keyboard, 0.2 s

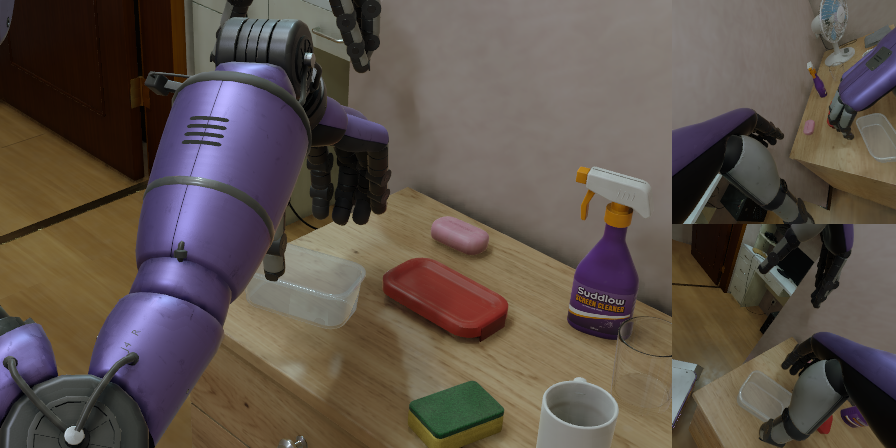R -19 746 1237, 0 100 0, 42 0 91, 129, tips 26 4 218, 37 159 220, 7 160 219, -22 161 213, -47 159 190. L -43 606 1496, 0 100 0, -100 0 1, 168, tips 26 19 216, 37 -182 218, 7 -183 219, -22 -184 213, -49 -181 180. Camera 860, 2 51 86, 100 -3 0

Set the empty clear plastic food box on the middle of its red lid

R> d1 f15 x20 thumb 0 11 0 index 0 -11 0 middle 0 -11 0 ring 0 -12 0 little 0 -11 0
